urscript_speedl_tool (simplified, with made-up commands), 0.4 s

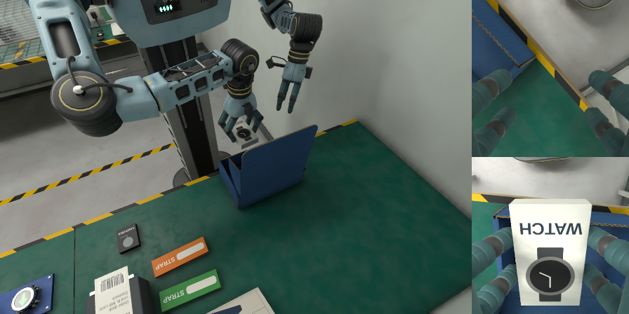R -8 481 469, -1 100 0, 87 1 49, 52, tips 19 -34 130, 19 34 131, -19 34 131, -19 -34 131. L 146 492 598, -13 96 -23, 33 26 91, 61, tips 19 39 131, 19 -39 131, -19 -39 131, -19 39 131. Base. Camera 659, -4 79 61, 100 5 0

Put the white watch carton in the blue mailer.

right: speedl(in_tool([-0.146, 0.077, 0.110, 0.00, 0.01, 0.16]), a=5)
right: rq_move(172)
right: set_thumb([0.000, 0.000, 0.000])
right: set_index([0.000, 0.000, 0.000])
right: set_middle([0.000, 0.000, 0.000])
right: set_ring([0.000, 0.000, 0.000])
left: speedl(in_tool([0.000, 0.001, 0.000, 0.00, 0.00, 0.00]), a=5)
left: rq_move(115)
left: set_thumb([0.000, 0.000, 0.000])
left: set_index([0.000, 0.000, 0.000])
left: set_middle([0.000, 0.000, 0.000])
left: set_ring([0.000, 0.000, 0.000])
set_base([0.000, 0.000, 0.000])
